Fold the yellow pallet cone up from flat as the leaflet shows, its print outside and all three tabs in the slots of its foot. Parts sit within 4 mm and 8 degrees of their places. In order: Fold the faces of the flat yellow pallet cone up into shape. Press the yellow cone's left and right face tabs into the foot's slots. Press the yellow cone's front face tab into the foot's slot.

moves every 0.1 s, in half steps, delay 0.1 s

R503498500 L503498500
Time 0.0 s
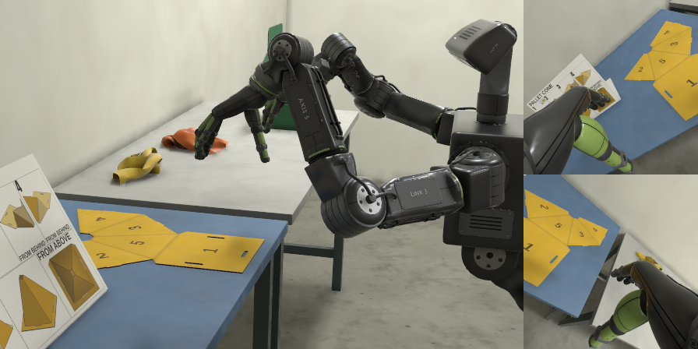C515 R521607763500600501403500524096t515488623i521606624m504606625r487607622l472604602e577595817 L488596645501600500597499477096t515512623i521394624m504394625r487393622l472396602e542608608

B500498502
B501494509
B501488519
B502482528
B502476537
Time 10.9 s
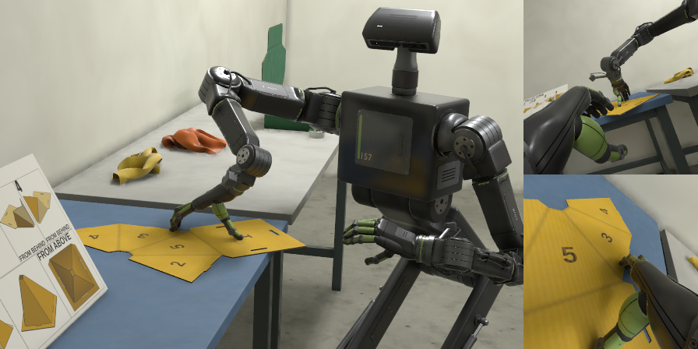C515 R473668737498600496403499525096t515463606i521630607m503632608r487631604l469625583e474587798 L559665714431558544564577500062t515492624i521415626m504415625r488414622l473412609e657680738

R524514510500464500500i501498501m503494503
R526514509500462500500t497503502m503494503
R526514509502462499500
R525514507503462500500
R523514505503462500500t496503503i500499501m503494503
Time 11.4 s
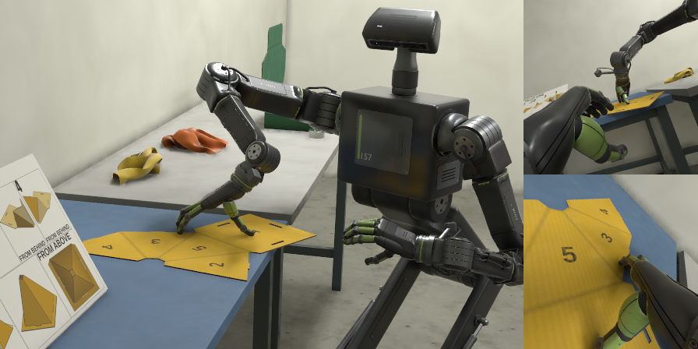C515 R479668739499600496400499494096t515463605i522629607m503631608r487631604l469625583e473586804 L559665714431558544564577500062t515492624i521415626m504415625r488414622l473412609e657680738

R522514504502462499500
R521512502502462499500
R517512500500462500500
R512514496501462502500
R508514494501462502500
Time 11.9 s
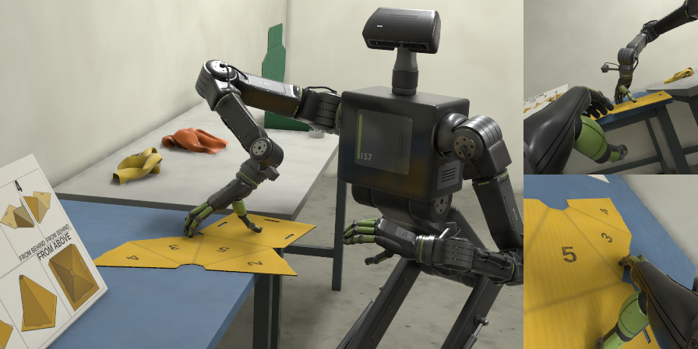C515 R484668739501600496407499464096t516463606i521629607m503630608r487631604l469625583e472586809 L559665714431558544564577500062t515492624i521415626m504415625r488414622l473412609e658680738

R507514493501462502500t495504503
R504512492500462500500m504495502
R504512488500462500500t494504503
R501514484501462502500
R500512483501462502500i499500500
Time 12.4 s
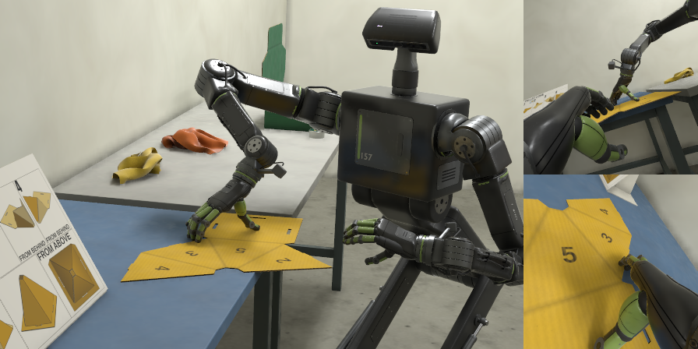C515 R485668736502600497422500438096t515463606i521629607m503630608r487631604l469625583e471586814 L559665714431558544564577500062t515492624i521415626m504415625r488414622l473412609e658680738

R499512481500462500500
R497512478500462500500m504496503
R494512477500462500500
R494512475498462501500m504497503
R493514473498462501500m504497502
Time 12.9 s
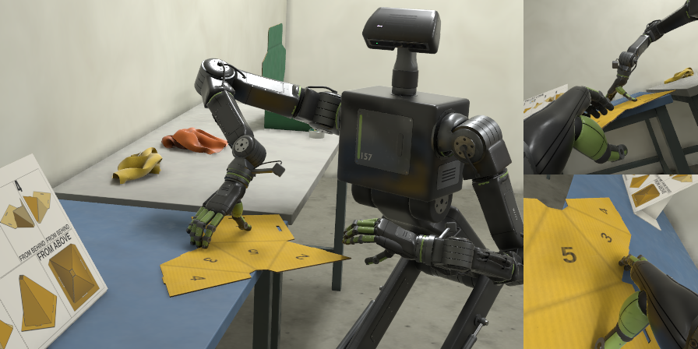C515 R485668730503600498445500416096t513463606i521630607m504629609r487631604l469625583e471586815 L559665714431558544564577500062t515492624i521415626m504415625r488414622l473412609e658680738

R495514472500464500500t498504504
R496514471500464500500m503498501
R495514469500464500500t499504504i501500500m502499502
R494512470498468501500
R495512476498472501500m501499502
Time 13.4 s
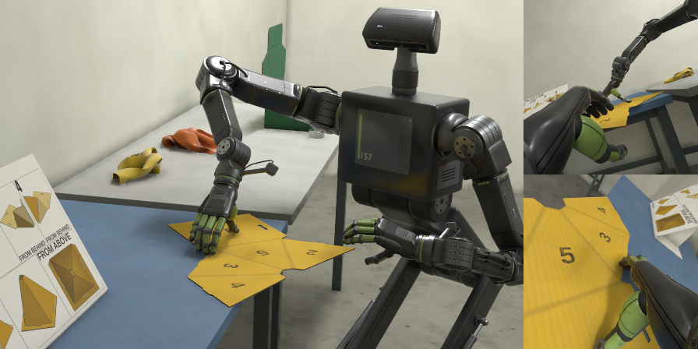C515 R484668722504600499473500404096t513463606i521630607m506629609r487631604l469625583e472583810 L559665714431558544564577500062t515492624i521415626m504415625r488414622l473412609e658680738

R497512482498480501500t499504504m500499501
Rt499504503
hold
Rt500504503m500499500
Rm500500499
L489500505
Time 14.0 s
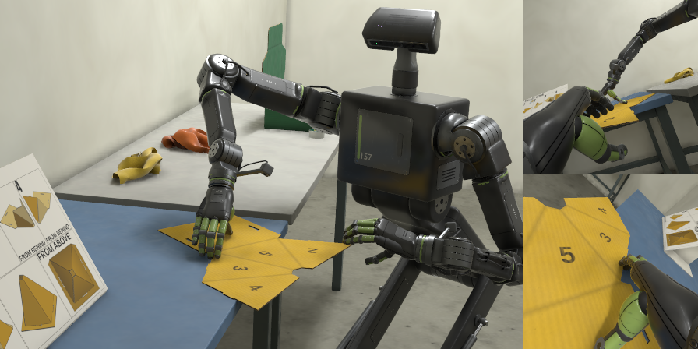C515 R484668719503600499484500401096t514463605i521630607m505629609r487631604l469625583e473582807 L559665714431558544564577500062t515492624i521415626m504415625r488414622l473412609e658680738

Rm499500500 L473500517
Rm499501500 L459500529
L453500534498498501500
L454490532
Rt500504504 L461476528
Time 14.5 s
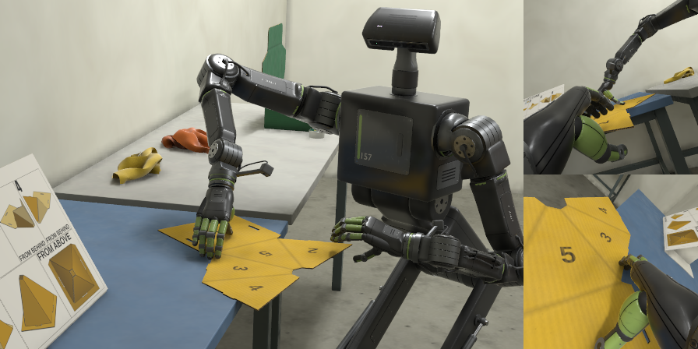C515 R484668719503600500484500401096t514463605i521630607m504630608r487631604l469625583e473582807 L550665720431558543564577500062t515492624i521415626m504415625r488414622l473412609e652682740

L472458520498498501500
L485438510497496502500
Rt500504504 L490422503493496505500
Ri500499500 L482410498493498507500e455500451
Rt501504504 L464406494491498509500t500499500e431498441
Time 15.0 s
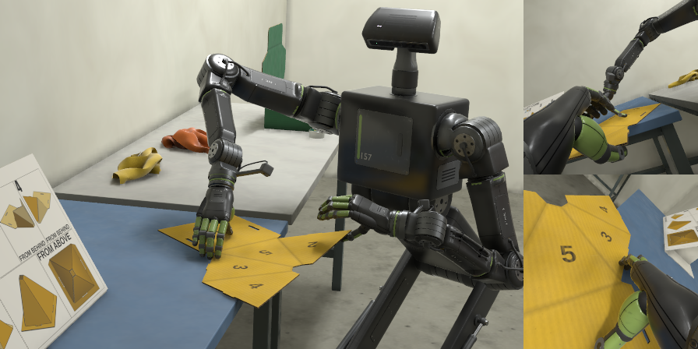C515 R484668719503600500484500401096t514463605i521630606m504630608r487631604l469625583e473582807 L544650723428558539562578498063t515493624i521415626m504415625r488414622l473412609e645683731

Ri500499501 L446408489490496510500e412492435
L430418484490496510500t500497500e402486438
L417434480490496510500e397480448
L408452477490494510500e407476458
L405472477490494510500t499497500e433472457
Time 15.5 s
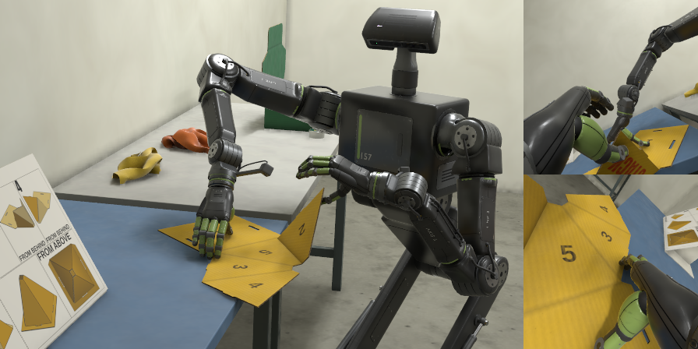C515 R484668719503600500484501401096t515463606i521630607m504630608r487631604l469625583e473582807 L526629719423555532555583492063t516493624i521415626m504415625r488414622l473412609e619678716

L425482477491496509500e454472464
L457480474493498505500t499497500e469478473
Rt500505504 L487470458495496503500
L508460433492492503500t498498500
R502500503i500498502 L518462411488488504500
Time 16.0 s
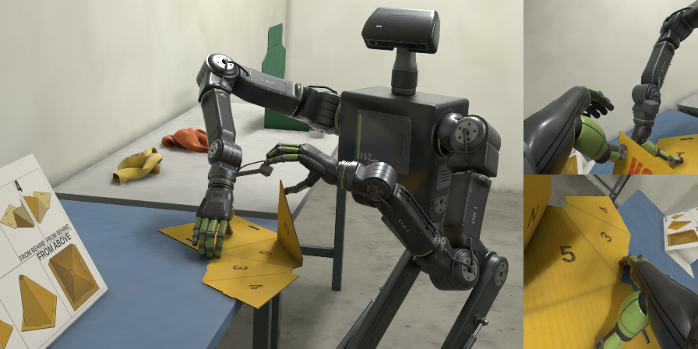C515 R484668719504600500484501401096t515463605i521630607m504631608r487631604l469625583e473582807 L513622710419553526552585488061t516491624i521415626m504415625r488414622l473412609e612671706

R507478507e491508526 L520476400485484503500t499501500
R523464518497496502500e487514544 L517490397482482503500t501502500
R546464534495488503500t501500500i500501499e485520552 L515498396481482504500
R560488543498484504500t500497498e485532545 L513510397481482504500
R556520541498484504500t500496497e486538529 L510524397482482503500
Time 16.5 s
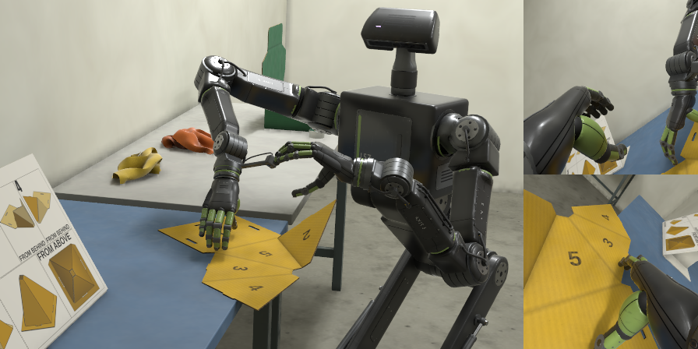C515 R490663724502600498490498401096t515467609i521629608m504630608r487631604l469625583e470586817 L517618682416553506552584483062t515491624i521415626m504415625r488414622l473412609e616665697

R541540530500488503500e491536509 L505538401482482503500
R523542515 L500548404481482504500
R509530506 L497560414481482504500
R505524507 L495570420481480504500
Rt503501502 L490582431481480504500
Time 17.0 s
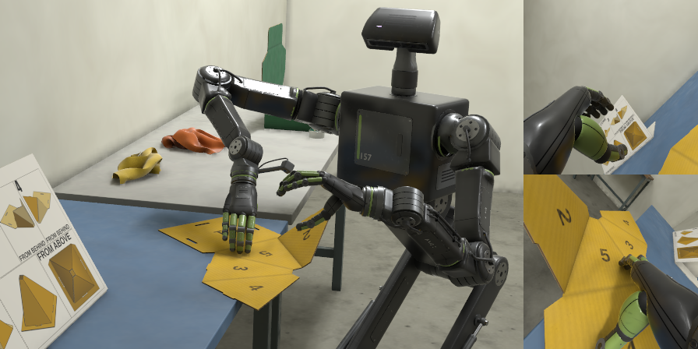C515 R497668728500600498497498400096t512463605i521630607m503631607r487631604l469625583e469590817 L518631656415550483553582477062t515492624i521415626m504415625r488414622l473412609e617666699

Rt504501502 L484590443481480504500
Rt505501502m502498502 L481596457478478503500
Rt506502503 L481602470478478503500
Rt506502503 L481592484484484502500e490520534
Rt507502503m502497503 L485576493493492500500e499510516
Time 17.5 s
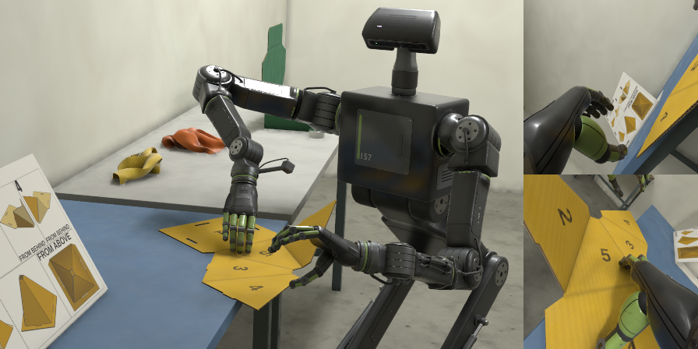C515 R497668728499600499497499400096t512463605i521630607m503632607r487631604l469625583e469590817 L514657643419542460555579472062t515492624i521415626m504415625r488414622l473412609e612673708

Rm502497503 L492550499e502504506
Rt507502503 L496522501e501502502
Rt507503504 Le502500499
Rt508503504m502496503
hold
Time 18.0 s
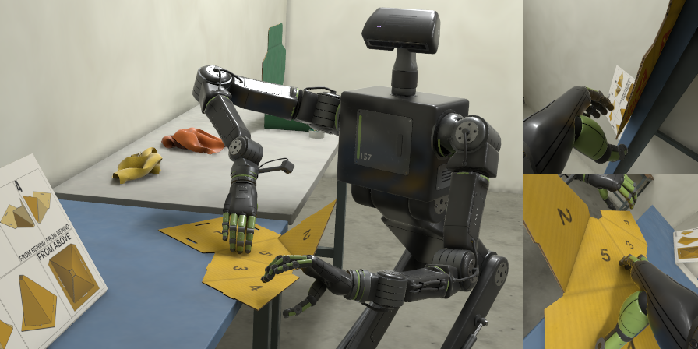C515 R497668728500600499497499400096t513463605i521630607m503632607r487631604l469625583e469590818 L512666642420541457555578471062t515492624i521415626m504415625r488414622l473412609e612673709

hold
R503522505502502499500t508503504m502496504 L483498510e497494495
R503520505503502498500 L464498518499504498500e490490490
Rt508503504m503495504 L452494522499506498500e480488490
Rt508503503 L452488522499506498500e476488490
Rt508503503 L466474517496510498500
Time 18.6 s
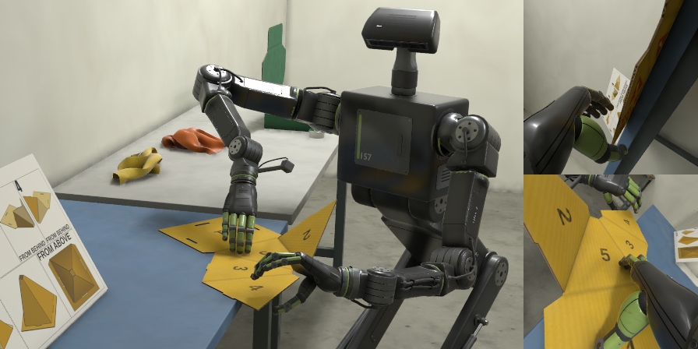C515 R497668728500600499497499400096t515463606i521630607m504632607r487631604l469625583e469590817 L504665646419542460555578469062t515492624i521415626m504415625r488414622l473412609e609671707

Rm502494504 L484462512496514498500
L493456507497518495500
Rt507504503 L496460505494522492500t500499500
L499458506493528490500
Rm502493505 L501454509495532489500
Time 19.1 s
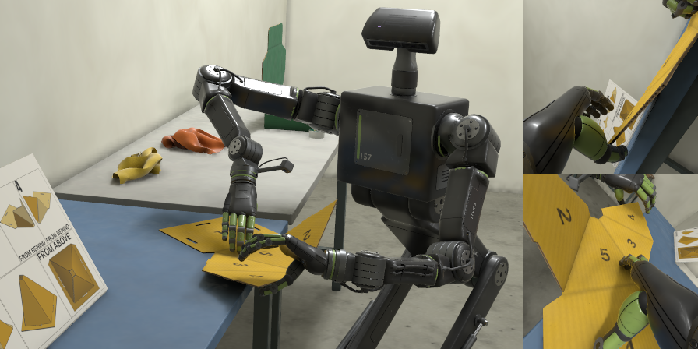C515 R497668728500600499497499400096t516463606i521630607m504632607r487631604l469625583e469590817 L500657649416544469554574459063t515493624i521415626m504415625r488414622l473412609e607665700

L501448512496534488500t499498500
L502450513497534485500
Rm501493505 L504448517494534485500t499497500
Rt505504504 L506448523493534483500
L505448528492532481500
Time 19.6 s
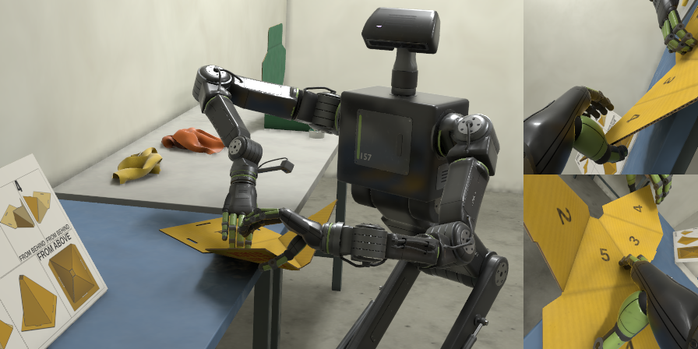C515 R497668728500600499497498400096t516463605i521630607m504631608r487631604l469625583e469590818 L501645653415553493546566441063t515493624i521415626m504415625r488414622l473412609e603650689

L506452530491530480500
L508450536489528478500t499497500
Rt504504503m501492505 L510450542487526475500
L511452546487522472500
Rt504505503 L514454551488518469500
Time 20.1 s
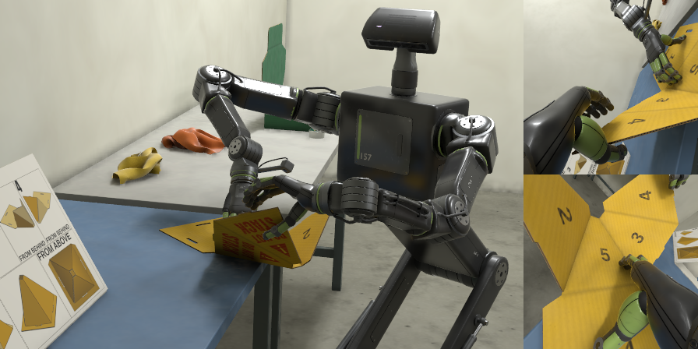C515 R497668728500600498497498400096t516463605i521630607m504631608r487631604l469625583e469590818 L503632662427568509539552424062t515492624i521415626m504415625r488414622l473412609e597634683

L516462557485510469500
Rt503505504 L518468563480506468500t500498501e505468489
L520476567478502469500
Rt503504503m502491505 L519484568476498470500
Rt503504503m502491506 L519496568475494471500t500498500
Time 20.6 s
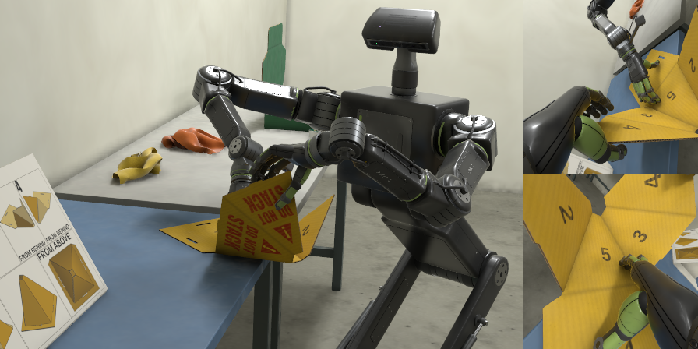C515 R497667728500600496497496400096t516463605i521630607m504631607r487631604l469625583e469591819 L509623678453588501544525414062t515492625i521415626m504415625r488414622l473412609e597623679

Rt502504503 L516504564474492474500
L511508561472490478500
L507512554473486483500
L504516547474480487500
Rm502490507 L503516539473476490500
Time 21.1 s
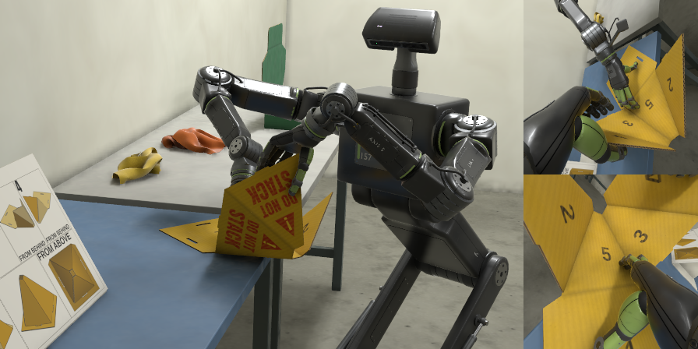C515 R497667728500600496496496400096t516463605i521630607m504631607r487631604l469625583e469591819 L514624693472593474555494417062t515492624i521415626m504415625r488414622l473412609e597620679

L502516533475474493500
Rt502503502 L499516533477472495500t501498500
L496518532479470498500
R503524508509500499500 L494520533481468504500t501497500
Rt501504503m502489506 L494520533486468505500
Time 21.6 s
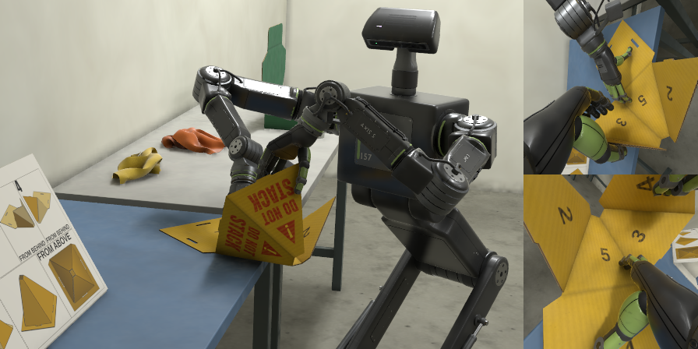C515 R497668728500600498497498400096t515463605i521630607m504631608r487631604l469625583e469590818 L514628701487585449574474438063t515492624i521415626m504415625r488414622l473412609e593618680

L492518533495468506500
L485516530510474510500
L479512525522482514500t501497500
L477508519526490516500
L482504516526496516500
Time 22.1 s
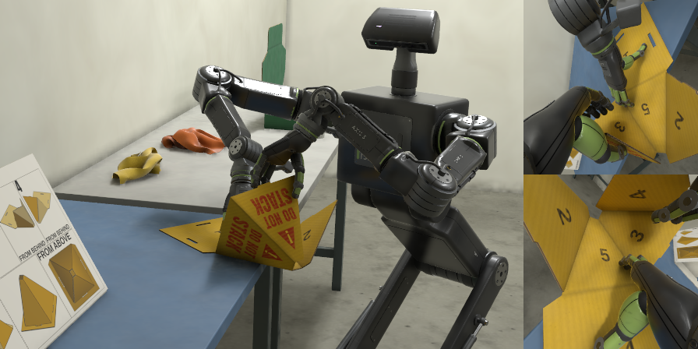C515 R497668728500600498497498400096t515463605i521630607m504631608r487631604l469625583e469590817 L511632708491587452588484455062t515492624i521415626m504415625r488414622l473412609e589622683

L498494518523502511500
L519484523517506507500
Rm501488505 L541468527516508506500t502497500
L557454525518508504500
Rt500504502 L565446512519510506500
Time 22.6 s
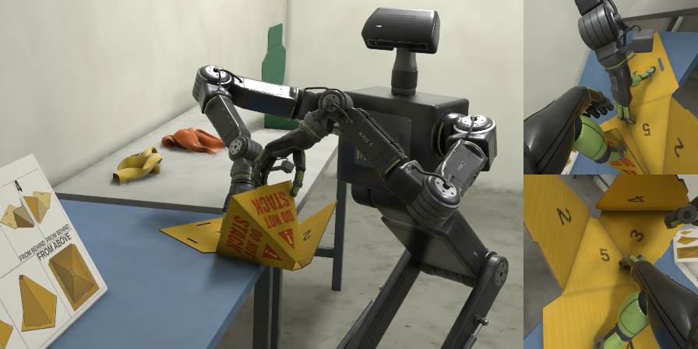C515 R497668728500600498497498400096t515463605i521630607m504631608r487631604l469625583e469590817 L514628715482593469587501451061t515491624i521415626m504415625r488414622l473412609e594625681

R502520506504502499500 L563442495521510505500t500501500
R496520501504508499500 L550446467523512505500t499502500
R487520492503516498500 L535452443522512507500
R478520483503524498500m500488506 L514464424521510505500
R469520478506530498500t503504503 L497478414518508504500
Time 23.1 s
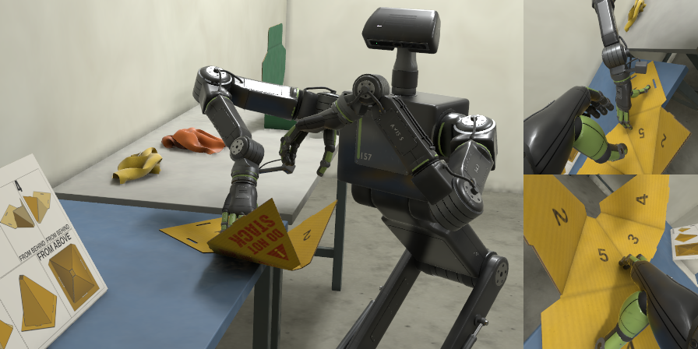C515 R496668727500600498490498401096t513463604i521630607m508629608r487631604l469625583e469591816 L527614709473596490581517444061t516491624i521415626m504415625r488414622l473412609e605626677

R466522473506534498500 L483490411515508504500
R463522472503536498500m497490506 L475498413511506502500
R464522474505536497500m494491506 L468504417510504503500
R464522474506536498500m493492505 L465508419510504503500
R463522472506538498500m492492505 L462510419508504501500
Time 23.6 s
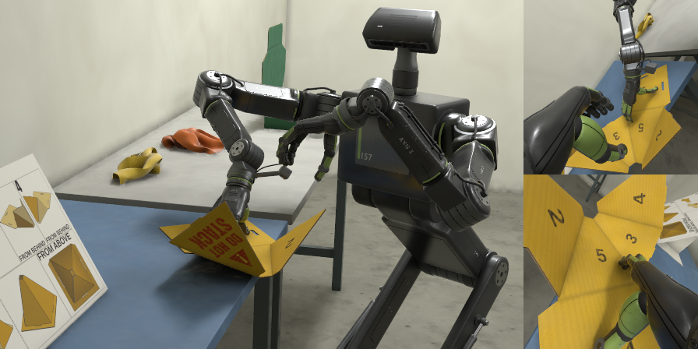C515 R489668718500600498464498407096t515463605i522630607m509628608r487631604l469625583e470593808 L522613686470595504577527442061t515491624i521415626m504415625r488414622l473412609e604625677

R464522474505538497500t502504503m494493505 L460512423507504503500
R464522474505536497500m493493505e512506455 L462512433504502502500
R465522476505534497500m493494505 L468510449504502502500
R471522479505532497500 L482504471
R477522485505526497500t502504503m494495504
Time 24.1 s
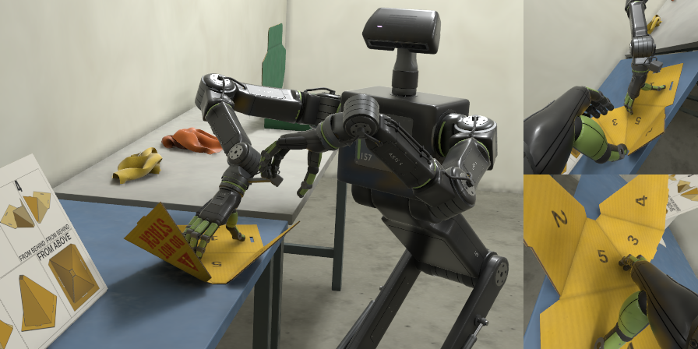C515 R481668710499600498439497421096t515463605i521630607m505628609r487631604l469625583e473594798 L514617669469594512574532441061t515491624i521415626m504415625r488414622l473412609e597619679

R485522496505516497500
R492522503 L498500501
Rm496496504
Rm497496503
hold
Rm497497503
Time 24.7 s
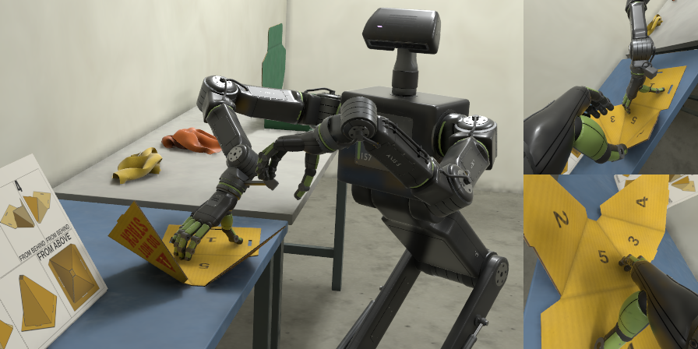C515 R479668708498600498433497426096t515463605i521630607m503629609r487631604l469625583e474594796 L514617669469594511575531441061t515491624i521415626m504415625r488414622l473412609e597619679

L497502500
Rm498498502
hold
Rm498498502
Rm498498502
R496522505505504497500
Rm499498502 Lt500501500i500499500m500501500
Lt500506501i499494501m500512496r500507499l500501500
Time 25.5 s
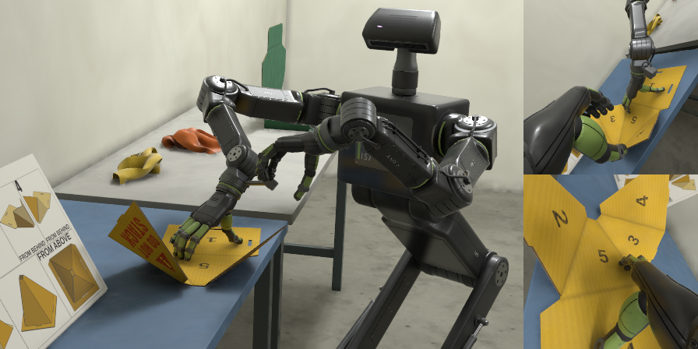C515 R479668708499600498433498426096t515463605i521630607m503630608r487631604l469625583e474594796 L513617669469594511575531441061t515491624i521415626m504415625r488414622l473412609e597619679

Lt500513500i497487500m501530481r500527489l502518500
Lt500517499i495484498m501536463r502543466l506541487
Rm499497503 Lt500515498i495486497m502528460r503536450l507546464
Li498492498m501513472r502518458l503529453
Rm500497503 Li499497499l501508465
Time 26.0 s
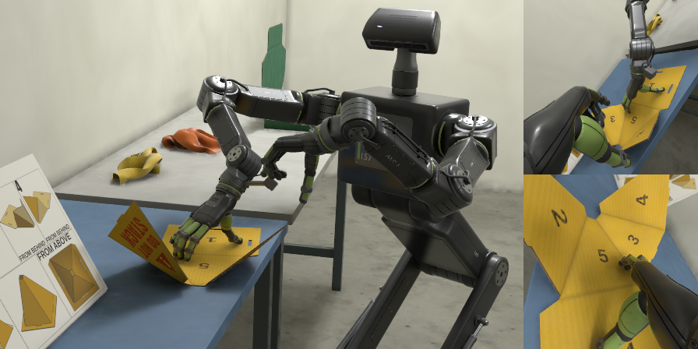C515 R478668708499600499432498426096t515463605i521630607m503631608r487631604l469625583e474594796 L513617669469594511575531441070t515510624i516396624m506455585r490459580l478460586e597619679

Lm500502493l500499487
Lm500500495r500500498l501501497
Ll501500498
hold
hold
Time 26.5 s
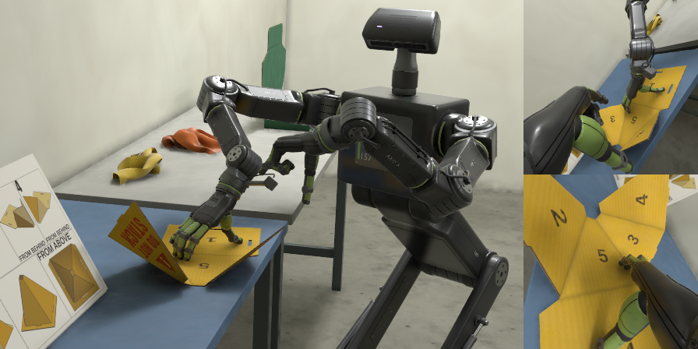C515 R478668708499600499432498426096t515463605i521630607m504631608r487631604l469625583e474594796 L513617669469594511575531441071t515512623i516395624m506457574r490460567l479462561e597619679

R496500512t501505503 L498516501t500486501i500516502l500499499
R496480522 L498536501500498500500t500484501i500518502
R493468542502496499500t500503502 L498556504t500486501i500516501
R492464562498490501500t499499500m500500499 L498566511t500489500i500512500
R490478576498488501500t499496498m501502498 L498568514498498501500t500487500i500512500
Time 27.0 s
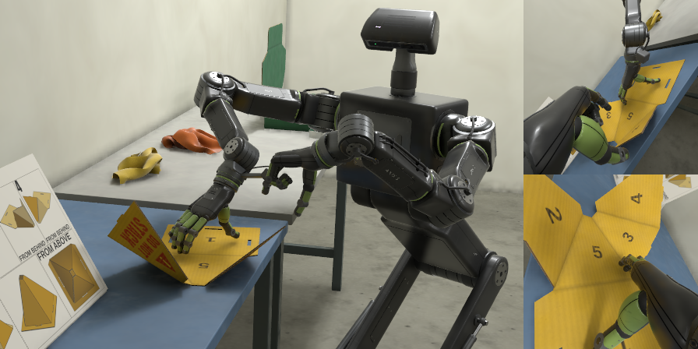C515 R477664714499600500434500425096t516468608i521630607m503628611r487631604l469625583e472591801 L513626669469594511575531442047t515496624i516413625m506457574r490460567l479461560e598624679

R490500576500488500500 L492560513t500487500i500512500
R490520569500490500500 L490550510500498500500t500489500i500511500
R492534557498492501500 L491542509t500491500i500505500
R496538535 L493534507t500502500
R500532517e497512507 L493528507t501492498i501512497m500500499r500500498l500500499
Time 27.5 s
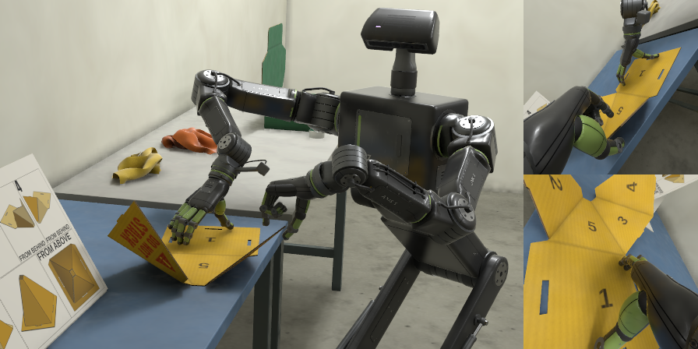C515 R474667731499600497441497419096t516463605i521630607m504630609r487631604l469625583e468594822 L510642672469595509576531443023t515480625i516428626m506457574r490460567l479461560e600635682

R501526509 L496516505t500497500i499502500m500499500r500500499l500501500
Lt501486497i501512497m500500499r500500499l500500499
Lt499500501i499495501m500500501r500500501l501500500
Rt499501502
hold
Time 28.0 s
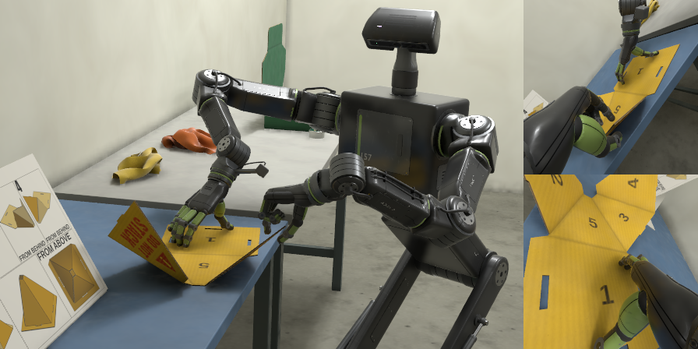C515 R474668731499600498441498419096t516463605i521630607m504631607r487631604l469625583e468593822 L510644672469595510576531443013t516473624i516434624m506457574r490460566l479461559e600637682

Rt499502502
hold
L501496502
Rt498502503
Rm500498502 L501498502
hold
Rt498503503
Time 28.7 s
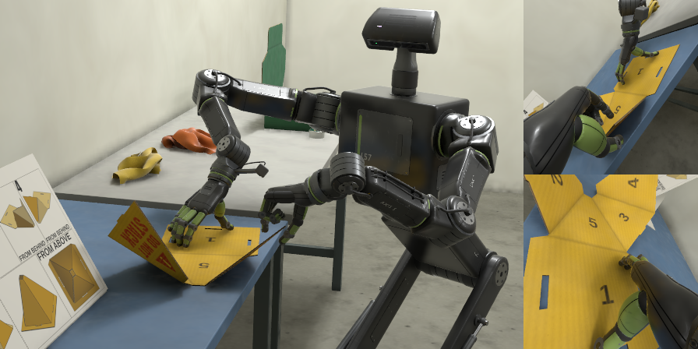C515 R474668731500600499441499419096t516463606i521630607m504631607r487631604l469625583e468593822 L510644672469594510576531443018t515477625i515430625m506457575r490460566l479461559e600637682

Rm500498503 Lt500493500i500504500
hold
Rm500497503 Li500504500
Rt498503503 Lt500495500i500504500
Lt500495500i500504500
Lt500495500i500504500
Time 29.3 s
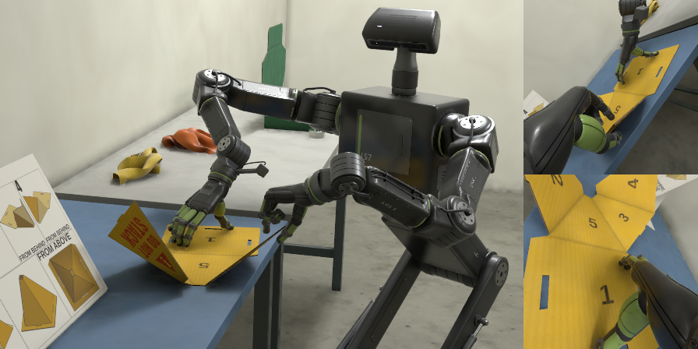C515 R474668731499600498441498419096t515463606i521630607m504631608r487631604l469625583e468593822 L510644672469594510576531443008t515469625i516435625m506457575r490460566l479461559e600637682

Lt500495500i500505500
Lt500495500i500505500
Lt500495500i500505500
Rt497504504m500496503 Lt500494499i501505500
Lt500495499i501505500
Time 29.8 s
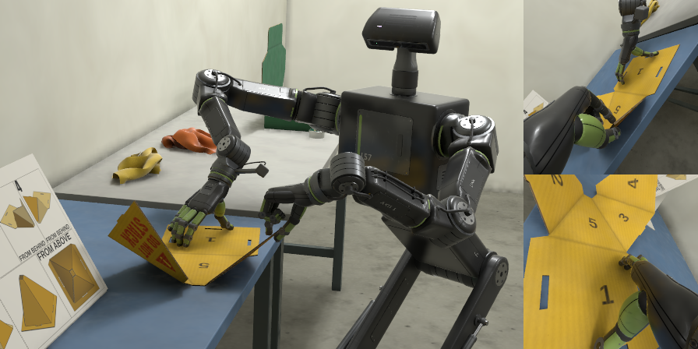C515 R474668731499600498441498419096t515463606i521630607m504631608r487631604l469625583e468593822 L510644672469594510576531443000t515462625i516441626m506457575r490460566l479461559e600637682

Rm500496502 Li500503499
Lt501492497i501507497m500500498r500499498l500500499
Lt501488496i502511496m500500497r500500497l500500497
R501522509500500500500 L499490513499498498500t501488496i502511496
R500520507502500499500 L499474530494496499500m500500497r500500497e508494494
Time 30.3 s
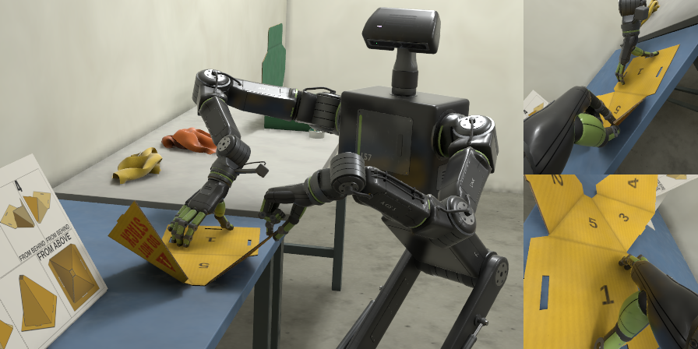C515 R474668731500600499441499419096t515463606i521630607m504631607r487631604l469625583e468593822 L510644672469594510576531443000t516459624i516443625m506456572r490460564l479461557e601637682

R500518507503500498500m500495504 L497462544490494497500m500500497r500500497l501499498
L492456555489494495500i502511496m500500497l501499498
L485454565489496495500m500500497r500500497l501499498
Rt499504503m500494504 L481458573488496496500m500500497l500500498
Rm500494504 L478464577488494496500
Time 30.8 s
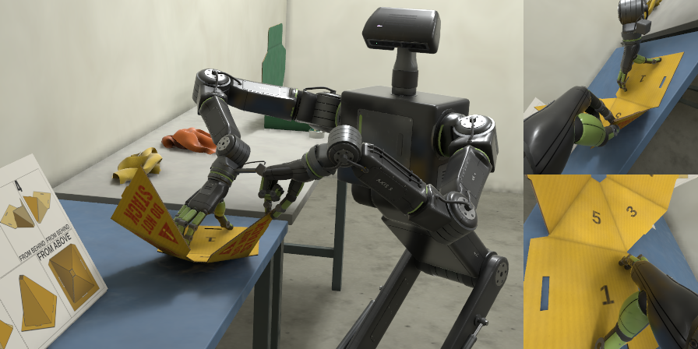C515 R475668732500600499441499419096t514464606i521630607m504631607r487631604l469625583e468593821 L507633685471596500580524444000t515458624i516444625m506456568r490460560l479460554e599633681

Rt500504503 L478474579489492495500m500500497r500499497l500500498
L478482582489492495500
Rm500494504 L478492582488490496500
Rm500493505 L482498574488490496500m500499498r500499499l500499499
L487504558490494497500
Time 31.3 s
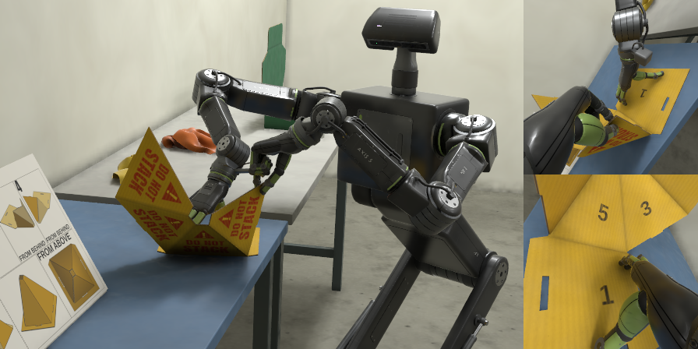C515 R474668732500600499441499419096t515463606i521630607m504631607r487631604l469625583e468593821 L501628705475596486585515449000t515457624i516444625m506456565r490459557l479460552e590629685

L492506545493494497500
L496508540493494497500t503492497m500500499r499499499l500499499
R501508512503500498500 L499510540492494499500
R499488523m499493505 L500512542490494500500
R494470543500502497500 L502514540488494501500
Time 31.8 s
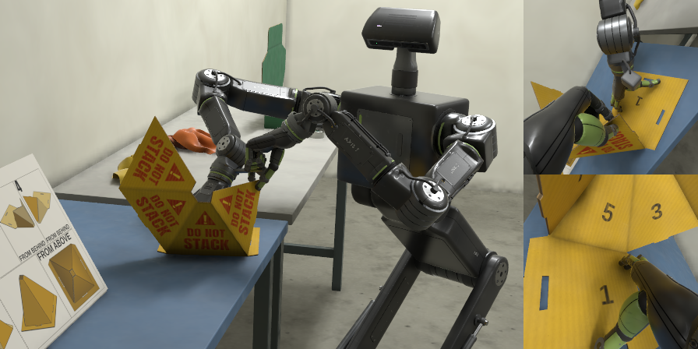C515 R474667733500600500441500419096t515465607i521630607m505631609r487631604l469625583e469592824 L500630716478595477588509453000t515457623i517444625m506455563r490458556l478458551e585628687

R489460574497504492500t500501500m499495502 L503516539488492501500
R482462596494508487500t501497498m500503497 L506518535490492500500
R478470607491514480500m500506496 L504520537490492500500
R475478606488516476500t501497498 L503522532488492501500
R469480605489514478500 L502524530488494501500
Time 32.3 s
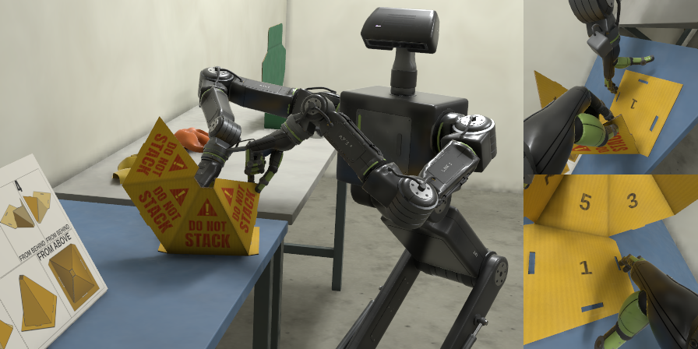C515 R470659755511599494435502424096t515465607i521630607m504629609r487631604l469625583e474598856 L500634726480592466591505459000t515457623i517444625m506455563r490458556l478458551e581629691

R465480603489512481500t500499499 L503528532488492501500
R463476603489512481500 L504534534486490500500
R457474602491512480500 L504540537481488501500
R451472594492512481500e555550557 L503544535480486502500
R452472578491512484500e541542537 L502544530478488503500t504492498r500499500
